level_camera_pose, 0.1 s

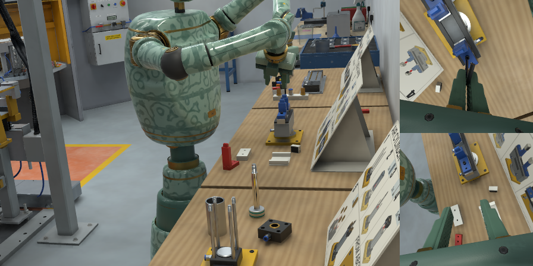R 205 352 1687, 5 79 61, 91 21 -35, 42. L 274 405 1971, 1 100 0, -53 1 85, 4. Base. Camera 610, -2 28 96, 100 9 0
R551588672505579561591521465042 L568601743501600500447501585004 B500500500

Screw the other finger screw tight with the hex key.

L568604743501600500447501585000
